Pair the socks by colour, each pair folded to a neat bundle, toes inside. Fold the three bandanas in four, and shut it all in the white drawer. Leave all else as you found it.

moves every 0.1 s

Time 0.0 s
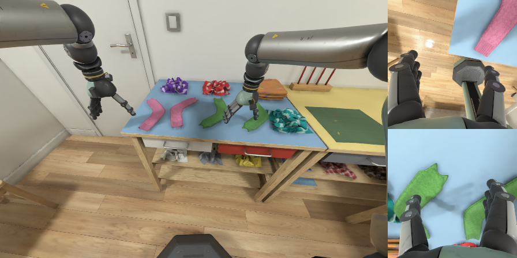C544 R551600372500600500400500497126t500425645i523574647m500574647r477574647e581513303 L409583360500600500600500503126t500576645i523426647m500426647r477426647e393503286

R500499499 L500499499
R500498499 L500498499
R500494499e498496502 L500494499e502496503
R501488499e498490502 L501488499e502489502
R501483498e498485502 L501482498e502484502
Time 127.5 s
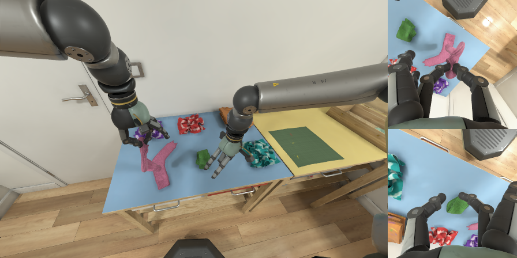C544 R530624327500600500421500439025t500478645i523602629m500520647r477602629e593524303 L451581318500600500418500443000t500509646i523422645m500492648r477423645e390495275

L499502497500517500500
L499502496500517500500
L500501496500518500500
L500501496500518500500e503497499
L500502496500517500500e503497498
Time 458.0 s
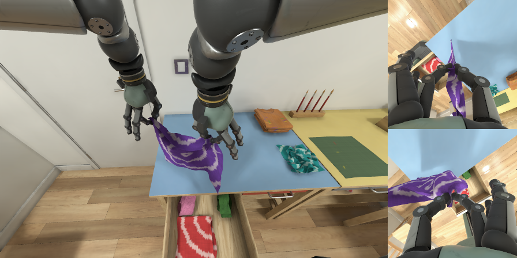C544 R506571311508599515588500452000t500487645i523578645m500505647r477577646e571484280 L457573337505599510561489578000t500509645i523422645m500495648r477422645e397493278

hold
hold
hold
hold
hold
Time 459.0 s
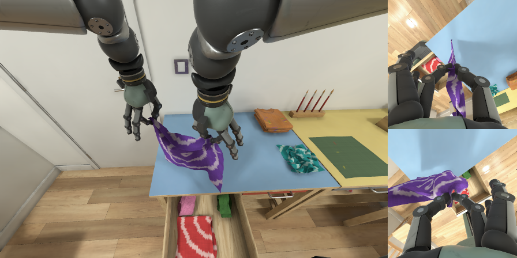C544 R506571311508599515588500452000t500487645i523578645m500505647r477577646e571484280 L457573337505599510561489578000t500509645i523422645m500495648r477422645e397493278

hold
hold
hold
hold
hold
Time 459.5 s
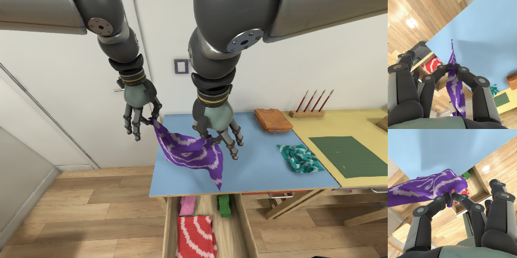C544 R506571311508599515588500452000t500487645i523578645m500505647r477577646e571484280 L457573337505599510561489578000t500509645i523422645m500495648r477422645e397493278

R503503501 L502502503
R506508504 L503507507
R509512508 L505512512
R512515511 L507515516499500501500
R512516512501500500500 L507516518
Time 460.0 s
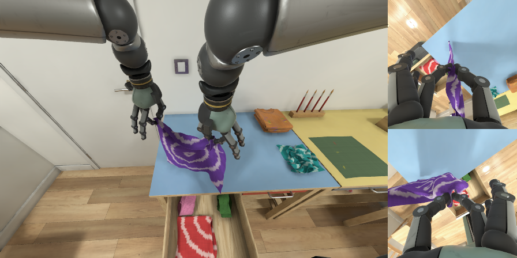C544 R510577316508599515588500452000t500487645i523578645m500505647r477577646e574487282 L459579343505600509561490578000t500509645i523422645m500495648r477422645e401495283

R512516513 L508516517
R512515513 L508515516
R511515513 L508515516
R510515513e504507507 L508516516
R510515515501499500500 L509515517
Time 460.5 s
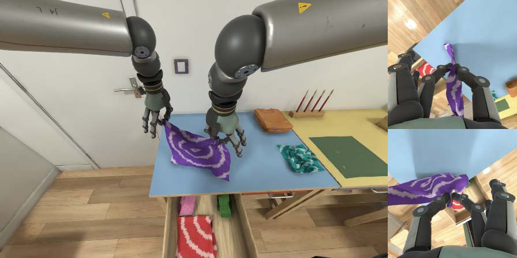C544 R516585323508598515588500452000t500487645i523578645m500505647r477577646e577491287 L462588352504600509561491578000t500509645i523422645m500495648r477422645e408500292

R510515516 L509515517501501500500
R510515516 L509515516
R509515516 L510515516501500499500
R509515517 L510514516
R509515517 L510515516
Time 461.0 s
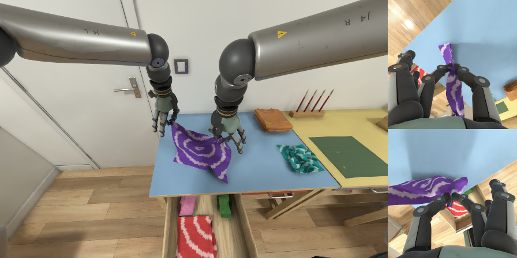C544 R521595334508598516588500453000t500487645i523578645m500505647r477577646e579497292 L468597363505599509562490578000t500509645i523422645m500495648r477422645e416506299

R509514517501500500500 L511515516
R510515518 L510515517
R509514518 L510515517
R509514517501501499500 L510515516
R509515516e497508508 L509514516
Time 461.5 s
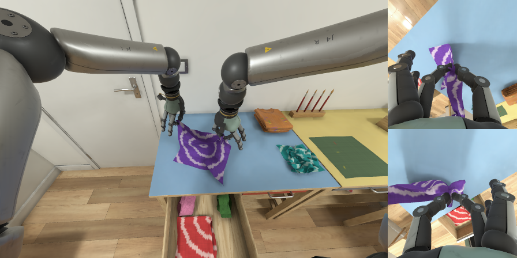C544 R527603344509598517588500452000t500487645i523578645m500505647r477577646e579502296 L474606373505599509562490578000t500509645i523422645m500495648r477422645e425513305

R508515516502500500500 L509515516501500499500
R508514516 L509515516
R509515516501500499500 L509515516
R510515517501500499500e500516511 L510515517502500500500
R509515517e504521512 L510515517
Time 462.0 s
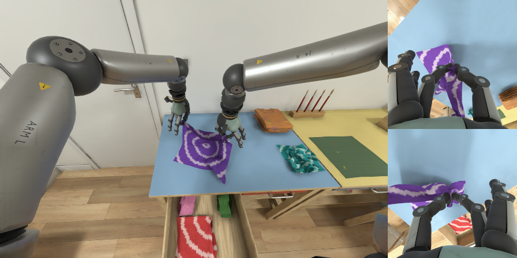C544 R532612354510598518588500453000t500487645i523578645m500505647r477577646e579508301 L479615383505599511562488577000t500509645i523422645m500495648r477422645e436522310

R509515517502500500500e503519511 L509515516
R509514516 L509515516501499499500
R509514516502500499500 L509516516e524531507
R508515516e500518510 L508516516e528536506
R508514516e503522510 L508516515501500499500e531534502
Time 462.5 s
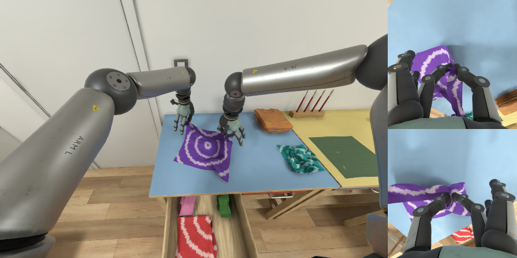C544 R537621364511597520588500453000t500487645i523578645m500505647r477577646e580517305 L484624392506599512561487578000t500509645i523422645m500495648r477422645e449536313

R507512513501500500500e501517508 L506513513
R504507508e498510505 L504507508
R501503502501500499500 L502502502
hold
R499498499501500500500 L498499498501500500500
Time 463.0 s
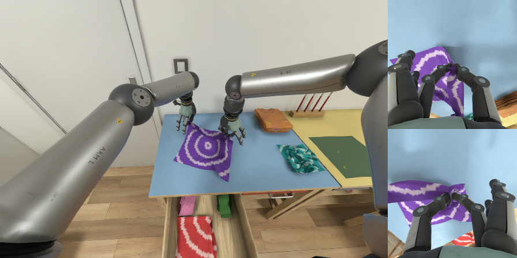C544 R539624367512597521588500453000t500487645i523578645m500505647r477577646e581521307 L486627396507599512562486578000t500509645i523422645m500495648r477422645e457544313

hold
hold
L499499497
hold
hold
hold
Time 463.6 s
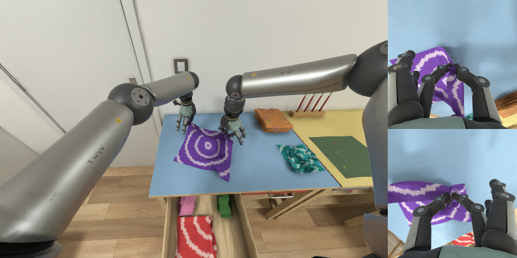C544 R539624367511597522588500453000t500487645i523578645m500505647r477577646e581521307 L486627396506599513562486577000t500509645i523422645m500495648r477422645e456543313

R498499499 L498499497
L497499497
R498498499 L497499497
hold
L498499497
hold
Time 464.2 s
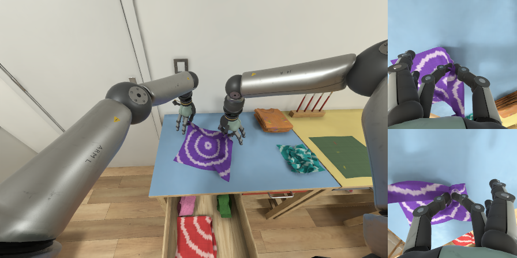C544 R539624367511597522588500453000t500487645i523578645m500505647r477577646e581521307 L486627396506599513562486577000t500509645i523422645m500495648r477422645e455543313

R500499499
R502499501500499500500
R505499503500498500500
R507499505500497500500
R509499507500497500500
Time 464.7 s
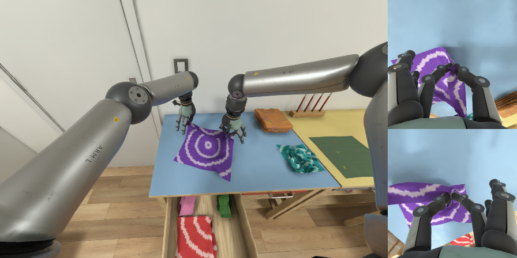C544 R541624369510597522590500456000t500487645i523578645m500505647r477577646e582521307 L486627396506599513562486577000t500509645i523422645m500495648r477422645e455543313

R510499507500497500500
R509499506500497500500e504508502
R506499505500497500500e504510503
R504500502e502509503
R501499501500499499500e500505502
